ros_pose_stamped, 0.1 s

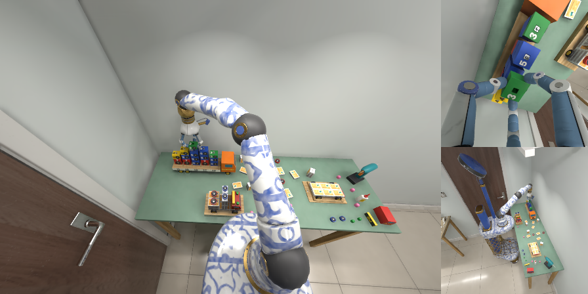R 534 331 226, -6 -2 -100, -100 5 6, 39, tips 0 -23 144, 27 11 146, -28 12 145. Base. Camera 18 156 799, 66 4 -75, 6 -100 0
pose: {position: {x: 0.5336, y: 0.3308, z: 0.2258}, orientation: {x: 0.689, y: -0.724, z: -0.014, w: 0.028}}
gripper: {position: 0.0388}
thumb: {thumb_x: 0.0000, thumb_y: -0.0229, thumb_z: 0.1435}
index: {index_x: 0.0270, index_y: 0.0111, index_z: 0.1456}
middle: {middle_x: -0.0275, middle_y: 0.0120, middle_z: 0.1454}
base: {forward: 0.0000, left: 0.0000, turn_left: 0.000}

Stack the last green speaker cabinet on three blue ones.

pose: {position: {x: 0.5337, y: 0.3304, z: 0.2210}, orientation: {x: 0.688, y: -0.725, z: -0.015, w: 0.027}}
gripper: {position: 0.0239}
thumb: {thumb_x: 0.0000, thumb_y: -0.0198, thumb_z: 0.1424}
index: {index_x: 0.0100, index_y: 0.0080, index_z: 0.1396}
middle: {middle_x: -0.0107, middle_y: 0.0082, middle_z: 0.1395}
